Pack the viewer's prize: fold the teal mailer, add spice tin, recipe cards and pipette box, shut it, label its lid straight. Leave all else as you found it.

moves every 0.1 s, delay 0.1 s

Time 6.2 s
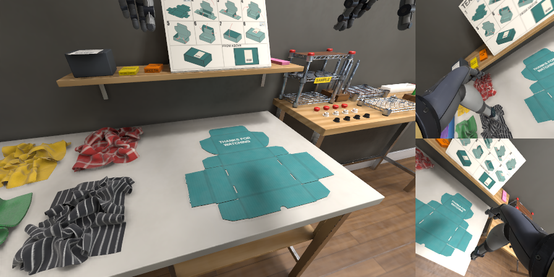C534 R582502350500600500469500595096t515488623i521606624m504606625r487607622l472604602e610505271 L472502351500600500531500405096t515512623i521394624m504394625r487393622l472396602e449504273 E482533

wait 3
Le494498501
hold
Re504498499 Le490496502
Le488496502
Le487494502
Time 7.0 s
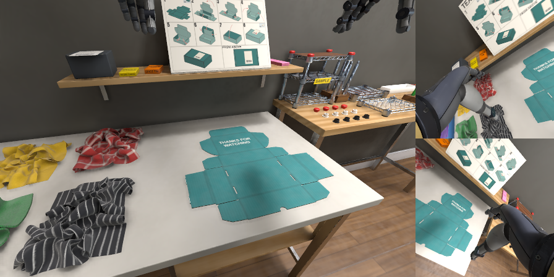C534 R582503350500600500469500595096t515488623i521606624m504606625r487607622l472604602e611506271 L472504351500600500531500405096t515512623i521394624m504394625r487393622l472396602e447504274 E482533

Re506497498 Le488495502
Re506497498 Le487494502
Re507497499 L500501500e487494502
Re507496498 Le487493502
Re508495498 Le487492503
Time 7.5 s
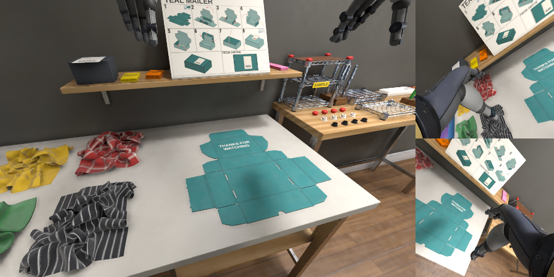C534 R582508350500600500469500595096t515488623i521606624m504606625r487607622l472604602e614509270 L472509351500600500531500405096t515512623i521394624m504394625r487393622l472396602e440506275 E482533

R500501500e508495498 Le486492503
Re509495499 Le487491503
Re509495499 Le487491503
Re508495499 Le487491503
Re509495499 Le487490503
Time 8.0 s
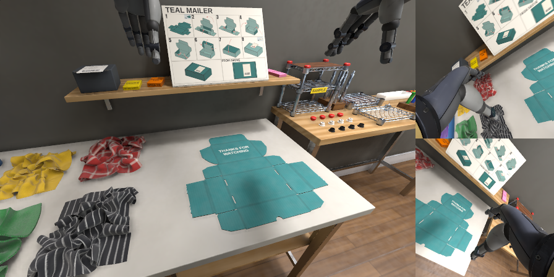C534 R582516350500600500469500595096t515488623i521606624m504606625r487607622l472604602e618514269 L472516351500600500531500405096t515512623i521394624m504394625r487393622l472396602e433509277 E482533

Re509495499 Le488490503
Re509494499 Le488489503
Re509495500 Le488489503
Re509495500 Le489489503
Re508495501 Le489489503
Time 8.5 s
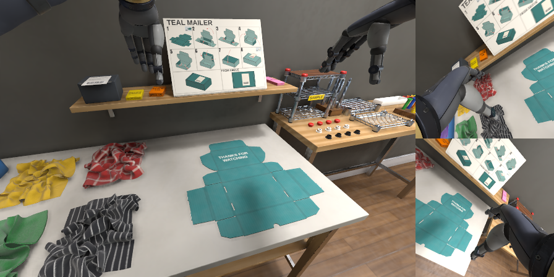C534 R582526350500600500469500595096t515488623i521606624m504606625r487607622l472604602e623521269 L472526352500600500531500405096t515512623i521394624m504394625r487393622l472396602e427514278 E482533

Re508495501 Le490488503
Re508496501 Le490488502
R500500499e508497502 Le491488503
Re508497502 Le491488503
Re507498503 Le491488503
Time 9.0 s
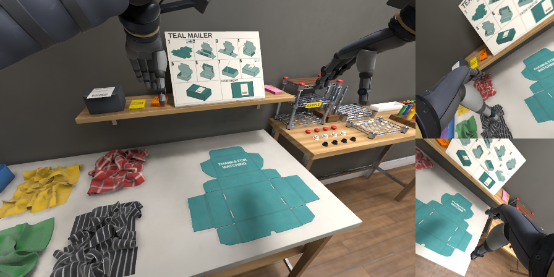C534 R582537350500600500469500595096t515488623i521606624m504606625r487607622l472604602e627530270 L472538351500600500531500405096t515512623i521394624m504394625r487393622l472396602e421518280 E482533

Re506499504 Le492488502
Re506500504 Le493488502
Re505501505 Le493488502
Re505504506 Le493488502
Re504507508 Le494489503
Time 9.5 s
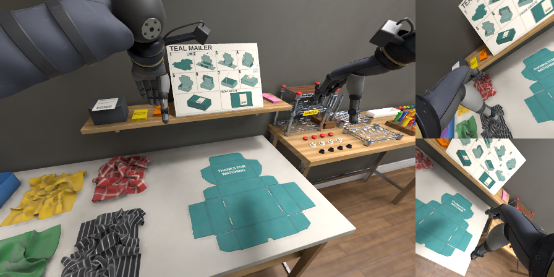C534 R582549350500600500469500595096t515488623i521606624m504606625r487607622l472604602e631541272 L472549352500600500531500405096t515512623i521394624m504394625r487393622l472396602e417523281 E482533

R500500500e502513512 Le494489503
Re499520517 Le494489502
Re494528524 Le495489502
R499500500e490529525 Le495489502
Re489522519 Le496489502
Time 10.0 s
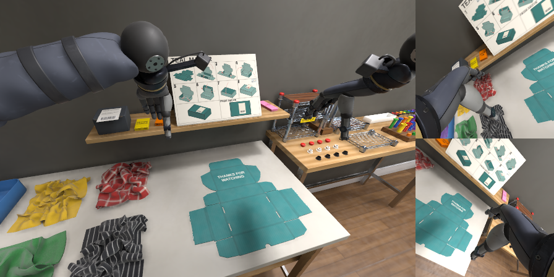C534 R582560350500600500469500595096t515488623i521606624m504606625r487607622l472604602e631562280 L472560351500600500531500405096t515512623i521394624m504394625r487393622l472396602e414528283 E482533

Re491513511 Le496490502
Re493507506 Le497491502
R500499499e494504503 L500499499e497491502
Re495503501 L500499499e497491501
Re495502500 Le497492501
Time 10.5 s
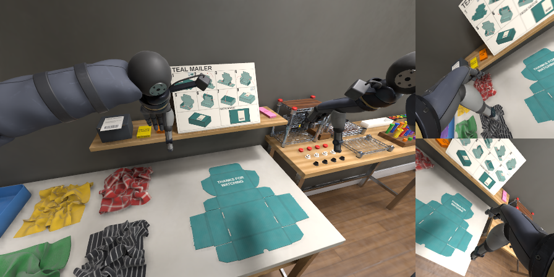C534 R582570350500600500469500595096t515488623i521606624m504606625r487607622l472604602e626579286 L472570351500600500531500405096t515512623i521394624m504394625r487393622l472396602e412533284 E482533

Re496501499 Le498493501
Re496500499 Le498493501
Re497500499 Le498493501
Re497500498 Le498494501
R500499500e497499498 L500499500e499495501
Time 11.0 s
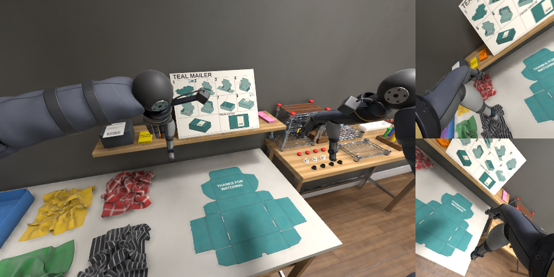C534 R582577350500600500469500595096t515488623i521606624m504606625r487607622l472604602e624587286 L472577351500600500531500405096t515512623i521394624m504394625r487393622l472396602e411536284 E482533

Re498499498 Le499495501
hold
Re499500499 Le499497500
R500499499
Re499499499 Le499497500
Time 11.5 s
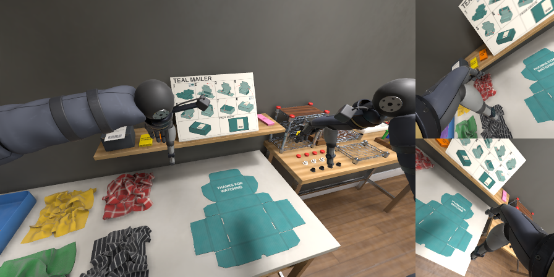C534 R582581350500600500469500595096t515488623i521606624m504606625r487607622l472604602e622591285 L472581351500600500531500405096t515512623i521394624m504394625r487393622l472396602e411538285 E482533

hold
hold
hold
hold
B500500499
B498500493
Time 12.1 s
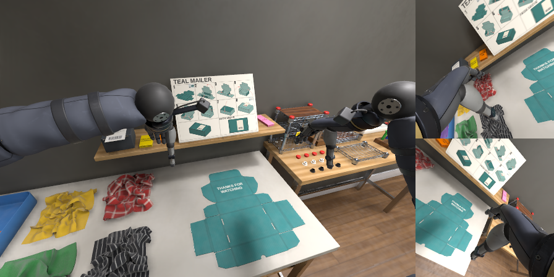C534 R582582350500600500469500595096t515488623i521606624m504606625r487607622l472604602e622592285 L472582351500600500531500405096t515512623i521394624m504394625r487393622l472396602e411538285 E482533

B496500484
B493500473
B491500463
R503499498 L503499498 B488500454
L503499499 B486501447
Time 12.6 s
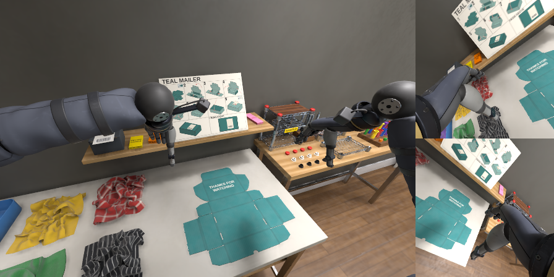C534 R582582350500600500469500595096t515488623i521606624m504606625r487607622l472604602e623592284 L472582351500600500531500405096t515512623i521394624m504394625r487393622l472396602e411538284 E482533

B485501440
B483501434
R500500499 B482501429
L500499499 B480501424
R501499498 B480502420
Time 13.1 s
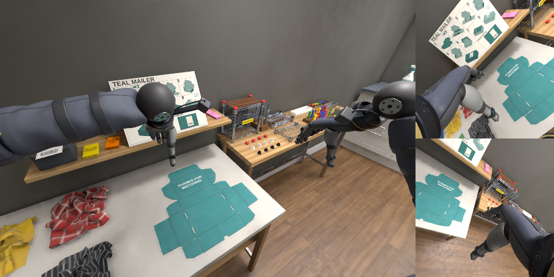C534 R583582350500600500469500595096t515488623i521606624m504606625r487607622l472604602e622592284 L473582351500600500531500405096t515512623i521394624m504394625r487393622l472396602e411538285 E482533

B479502418
B479502418
B479502419
B479502420
B480502423
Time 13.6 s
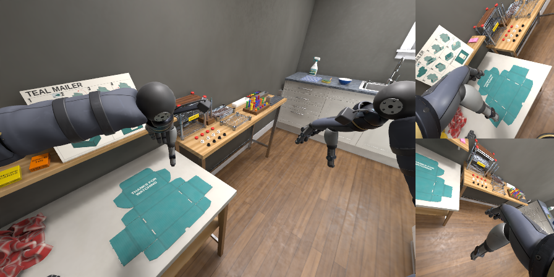C534 R583582350500600500469500595096t515488623i521606624m504606625r487607622l472604602e622592284 L473582351500600500531500405096t515512623i521394624m504394625r487393622l472396602e411538285 E482533

B481501428
B482501432
B484501437
R498500500 B486501443
B488501452
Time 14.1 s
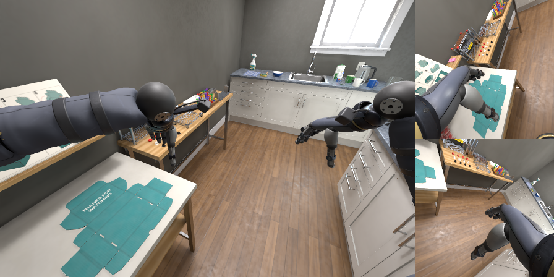C534 R583582350500600500469500595096t515488623i521606624m504606625r487607622l472604602e622592285 L473582352500600500531500405096t515512623i521394624m504394625r487393622l472396602e411538285 E482533

R498500501 B490501461
L498500500 B492501470
R498499501 L497500500 B494501479
B497500489
R497500501 B501500497
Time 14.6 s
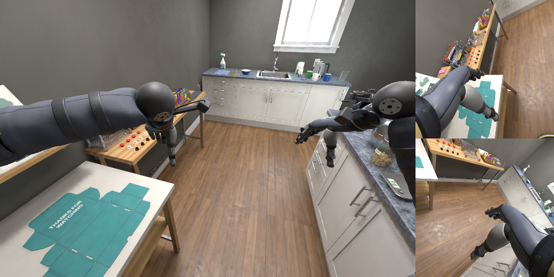C534 R582582350500600500469500595096t515488623i521606624m504606625r487607622l472604602e622592285 L472582351500600500531500405096t515512623i521394624m504394625r487393622l472396602e411538285 E482533

L498501501 B508500500
B516500500
B525500499
B534500498
R500501503 B541500498
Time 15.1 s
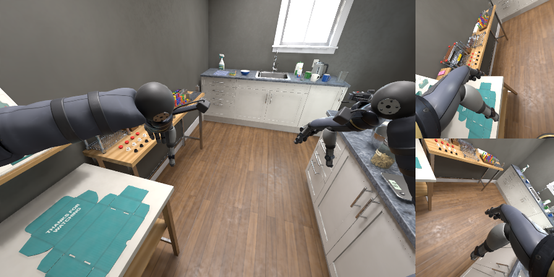C533 R582582351500600500469500595096t515488623i521606624m504606625r487607622l472604602e622592286 L472582352500600500531500405096t515512623i521394624m504394625r487393622l472396602e411538286 E482533

B548500498
B554500498
B559500499
B563500499
B567500500
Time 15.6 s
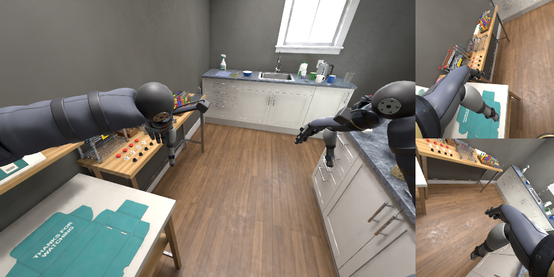C533 R582582350500600500469500595096t515488623i521606624m504606625r487607622l472604602e622592285 L472582352500600500531500405096t515512623i521394624m504394625r487393622l472396602e411538285 E482533

B570500500
B571500500
B571500500
B570500500
B568500500
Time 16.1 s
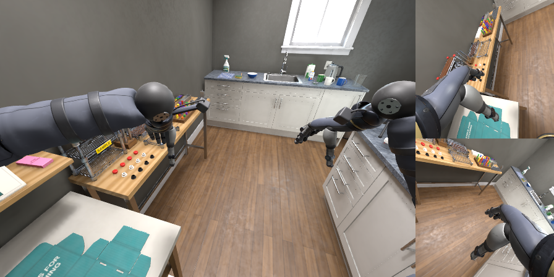C534 R582582350500600500469500595096t515488623i521606624m504606625r487607622l472604602e622592284 L472582351500600500531500405096t515512623i521394624m504394625r487393622l472396602e411538285 E482533

B565500500
B561500500
B556500500
L500499498 B550500500
B544500501
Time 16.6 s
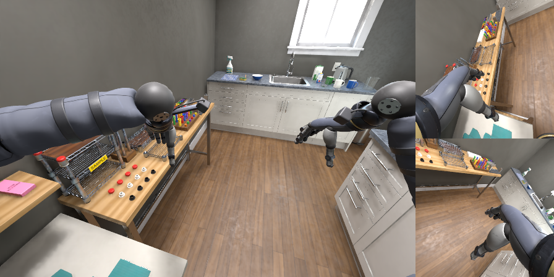C534 R582582350500600500469500595096t515488623i521606624m504606625r487607622l472604602e622592284 L472582351500600500531500405096t515512623i521394624m504394625r487393622l472396602e411538284 E482533

B536500500
B528500500
B520500500
B512500500
B504500502
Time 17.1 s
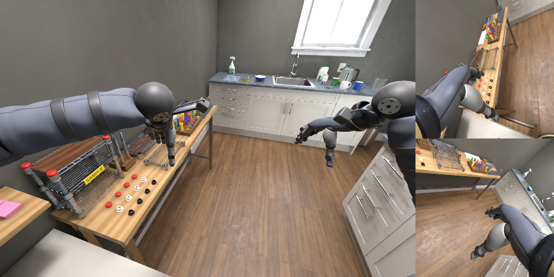C534 R582582350500600500469500595096t515488623i521606624m504606625r487607622l472604602e622592284 L472582351500600500531500405096t515512623i521394624m504394625r487393622l472396602e411538284 E482533

B499500509
B496500519
B495500530
R497499500 L497500500 B494500539
B492500548
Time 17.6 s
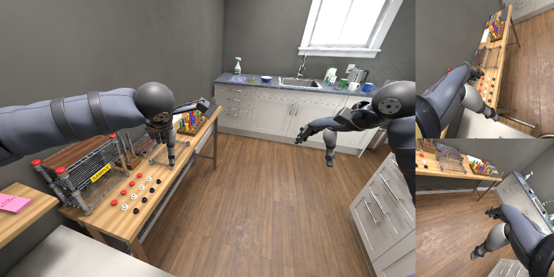C534 R582582350500600500469500595096t515488623i521606624m504606625r487607622l472604602e622592285 L472582351500600500531500405096t515512623i521394624m504394625r487393622l472396602e410538285 E482533

R498500501 B491500556
R499500499 B489500564
L499499498 B488499570
R499499499 B487499575
B487499579
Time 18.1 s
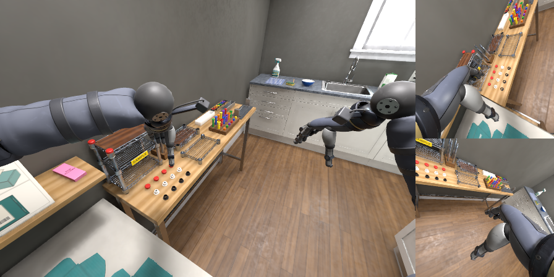C534 R582582350500600500469500595096t515488623i521606624m504606625r487607622l472604602e622592285 L472582351500600500531500405096t515512623i521394624m504394625r487393622l472396602e410538284 E482533

B486499581
B486499582
B486499582
B487499581
B487499578
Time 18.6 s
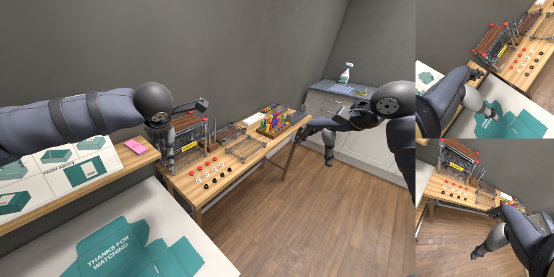C534 R582582351500600500469500595096t515488623i521606624m504606625r487607622l472604602e622592285 L472582351500600500531500405096t515512623i521394624m504394625r487393622l472396602e410538284 E482533

B487499574
B488499568
B490499561
L501500499 B491499553
R501500500 L501500500 B492500544
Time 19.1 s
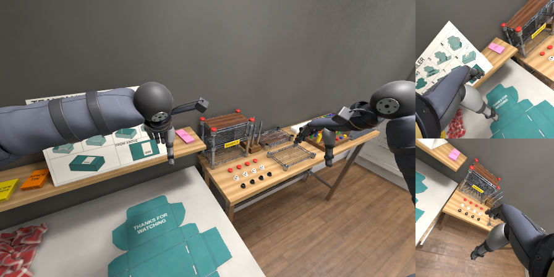C534 R582582351500600500469500595096t515488623i521606624m504606625r487607622l472604602e622592285 L472582351500600500531500405096t515512623i521394624m504394625r487393622l472396602e411538285 E482533

B494500535
L502500500 B496500525
R502500500 B498500515
R502500500 L502500501
hold
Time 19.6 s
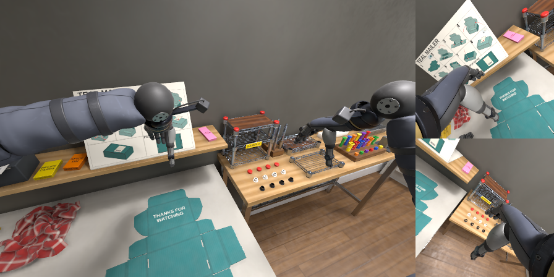C534 R582582350500600500469500595096t515488623i521606624m504606625r487607622l472604602e622592285 L472582351500600500531500405096t515512623i521394624m504394625r487393622l472396602e411538285 E482533

R501501500
hold
hold
hold
hold
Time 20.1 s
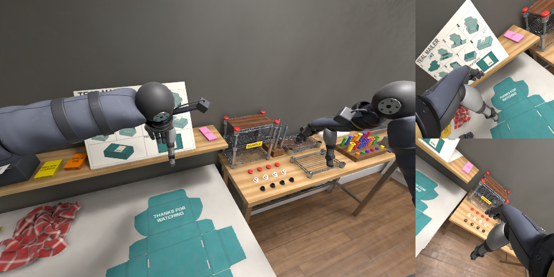C534 R582582350500600500469500595096t515488623i521606624m504606625r487607622l472604602e622592285 L472582351500600500531500405096t515512623i521394624m504394625r487393622l472396602e411538285 E482533

hold
E504504
E522521
E548546
E568564
